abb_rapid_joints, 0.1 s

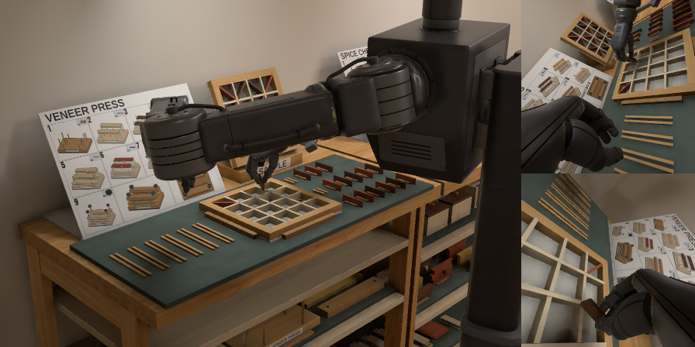R joints 37 53 -57 107 43 -46 4, 526 -198 75, 21 -12 -97, 71 70 7, 2, tips 12 32 105, 18 47 105, 3 47 104, -8 33 56, -18 33 51. L joints 77 48 -89 103 83 -47 -7, 519 108 164, 0 0 -100, -49 87 0, 13, tips 13 -27 105, 20 -52 106, 5 -52 105, -8 -34 56, -18 -33 50. Torso joints 831. Base. Camera -320 1216 705, 48 -80 -35, -86 -51 0
T_ROB_R: MoveAbsJ [37.0,53.4,-57.2,106.7,42.7,-45.7,3.9], vmax, fine, tool0;
T_ROB_R: g_MoveTo 2.0;
T_ROB_R: Set_thumb [12.3,32.0,104.7];
T_ROB_R: Set_index [17.8,46.6,104.8];
T_ROB_R: Set_middle [3.2,46.5,103.7];
T_ROB_R: Set_ring [-8.5,33.4,55.7];
T_ROB_R: Set_little [-18.2,33.1,50.5];
T_ROB_L: MoveAbsJ [76.7,48.2,-88.7,102.8,83.4,-46.8,-7.1], vmax, fine, tool0;
T_ROB_L: g_MoveTo 12.6;
T_ROB_L: Set_thumb [12.8,-26.9,104.8];
T_ROB_L: Set_index [20.0,-52.3,105.7];
T_ROB_L: Set_middle [5.3,-52.1,105.3];
T_ROB_L: Set_ring [-8.3,-34.2,55.6];
T_ROB_L: Set_little [-18.1,-33.2,49.7];
Set_torso [830.9];
Set_base [0.0,0.0,0.0];

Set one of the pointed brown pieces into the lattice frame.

T_ROB_R: MoveAbsJ [38.0,42.3,-57.2,102.7,27.1,-55.5,18.2], vmax, fine, tool0;
T_ROB_R: g_MoveTo 0.0;
T_ROB_R: Set_thumb [12.6,40.5,101.9];
T_ROB_R: Set_index [17.4,42.3,103.2];
T_ROB_R: Set_middle [3.7,43.3,102.3];
T_ROB_R: Set_ring [-8.5,33.3,55.6];
T_ROB_R: Set_little [-18.1,33.1,50.6];
T_ROB_L: MoveAbsJ [76.7,48.2,-88.6,102.9,83.5,-46.8,-7.1], vmax, fine, tool0;
T_ROB_L: g_MoveTo 12.8;
T_ROB_L: Set_thumb [13.0,-27.2,104.8];
T_ROB_L: Set_middle [5.3,-52.2,105.3];
T_ROB_L: Set_ring [-8.3,-34.3,55.2];
T_ROB_L: Set_little [-18.0,-33.2,49.6];
Set_base [0.0,-0.1,0.0];
